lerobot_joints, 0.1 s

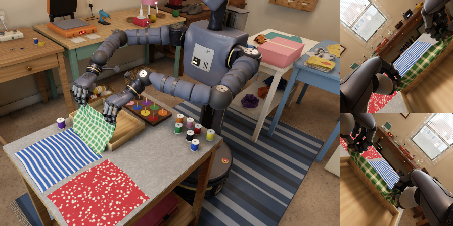R joints 79 48 -79 90 59 -39 25, 692 -192 899, 32 11 -94, 84 42 34, 0, tips 16 45 122, 21 58 125, 4 54 124, -13 52 122, -27 54 109. L joints 84 15 -86 86 31 -70 69, 676 -19 902, 34 2 -94, -93 16 -33, 0, tips 16 -46 121, 21 -58 125, 4 -56 124, -13 -53 122, -28 -55 109. Torso joints 573. Base. Camera 1101 669 1525, -61 -53 -59, -69 72 7
{"right_j1.pos": 78.5, "right_j2.pos": 48.3, "right_j3.pos": -78.8, "right_j4.pos": 90.2, "right_j5.pos": 59.4, "right_j6.pos": -39.2, "right_j7.pos": 24.9, "right_grip.pos": 0, "right_thumb_x.pos": 16.3, "right_thumb_y.pos": 44.6, "right_thumb_z.pos": 121.7, "right_index_x.pos": 21.0, "right_index_y.pos": 58.0, "right_index_z.pos": 124.9, "right_middle_x.pos": 4.3, "right_middle_y.pos": 54.4, "right_middle_z.pos": 123.9, "right_ring_x.pos": -12.8, "right_ring_y.pos": 51.9, "right_ring_z.pos": 121.6, "right_little_x.pos": -27.1, "right_little_y.pos": 54.4, "right_little_z.pos": 109.4, "left_j1.pos": 83.8, "left_j2.pos": 15.3, "left_j3.pos": -86.2, "left_j4.pos": 85.9, "left_j5.pos": 30.6, "left_j6.pos": -70.4, "left_j7.pos": 69.1, "left_grip.pos": 0, "left_thumb_x.pos": 15.8, "left_thumb_y.pos": -46.0, "left_thumb_z.pos": 121.4, "left_index_x.pos": 21.1, "left_index_y.pos": -57.7, "left_index_z.pos": 124.6, "left_middle_x.pos": 4.1, "left_middle_y.pos": -55.5, "left_middle_z.pos": 123.8, "left_ring_x.pos": -12.7, "left_ring_y.pos": -53.4, "left_ring_z.pos": 121.6, "left_little_x.pos": -28.1, "left_little_y.pos": -55.5, "left_little_z.pos": 109.4, "t1.pos": 572.7, "forward.pos": 0.0, "left.pos": 0.0, "turn_left.pos": 0.0}

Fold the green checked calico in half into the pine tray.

{"right_j1.pos": 77.3, "right_j2.pos": 51.1, "right_j3.pos": -78.5, "right_j4.pos": 94.7, "right_j5.pos": 56.8, "right_j6.pos": -40.1, "right_j7.pos": 28.3, "right_grip.pos": 0, "right_thumb_x.pos": 17.5, "right_thumb_y.pos": 58.3, "right_thumb_z.pos": 115.8, "right_index_x.pos": 19.8, "right_index_y.pos": 46.5, "right_index_z.pos": 120.6, "right_middle_x.pos": 4.5, "right_middle_y.pos": 51.2, "right_middle_z.pos": 122.4, "right_ring_x.pos": -12.8, "right_ring_y.pos": 51.8, "right_ring_z.pos": 121.6, "right_little_x.pos": -27.2, "right_little_y.pos": 54.3, "right_little_z.pos": 109.4, "left_j1.pos": 83.4, "left_j2.pos": 15.6, "left_j3.pos": -87.0, "left_j4.pos": 89.5, "left_j5.pos": 29.6, "left_j6.pos": -72.8, "left_j7.pos": 71.6, "left_grip.pos": 0, "left_thumb_x.pos": 17.1, "left_thumb_y.pos": -59.1, "left_thumb_z.pos": 115.3, "left_index_x.pos": 20.3, "left_index_y.pos": -46.8, "left_index_z.pos": 120.5, "left_middle_x.pos": 4.4, "left_middle_y.pos": -52.7, "left_middle_z.pos": 122.5, "left_ring_x.pos": -12.7, "left_ring_y.pos": -53.8, "left_ring_z.pos": 121.6, "left_little_x.pos": -27.9, "left_little_y.pos": -56.3, "left_little_z.pos": 109.4, "t1.pos": 574.2, "forward.pos": 0.0, "left.pos": 0.0, "turn_left.pos": 0.0}
